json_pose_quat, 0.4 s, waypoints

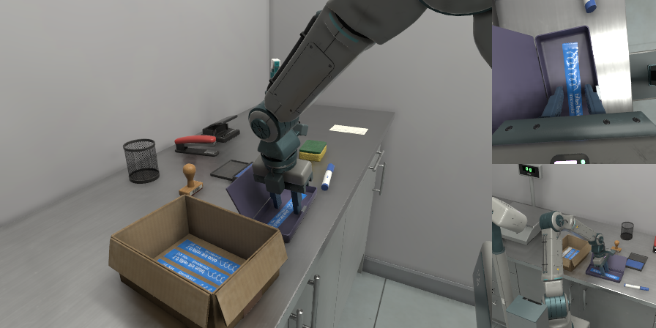R 531 -63 18, -1 -31 -95, -100 4 0, 36. Camera 296 520 392, 46 -79 -40, -87 -49 -3
{"arm": {"position": [0.531, -0.063, 0.018], "rotation": [0.111, 0.684, -0.713, 0.108], "gripper": 0.036}}

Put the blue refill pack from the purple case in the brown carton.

{"arm": {"position": [0.531, -0.063, 0.010], "rotation": [0.115, 0.684, -0.712, 0.106], "gripper": 0.029}}
